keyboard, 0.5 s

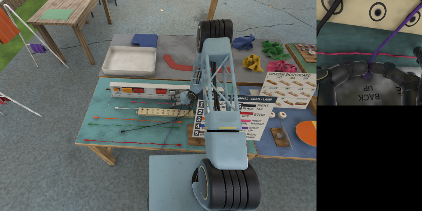R 201 1035 718, -18 92 34, -98 -15 -10, 0, tips 0 -14 157, 30 94 176, 0 9 160, -30 94 176. Base. Head -2 57. Camera 1908, 0 83 55, 100 0 0

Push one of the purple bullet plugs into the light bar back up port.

> a3 r1 s3 q1 x1 index 0 2 0 ring 0 2 -1
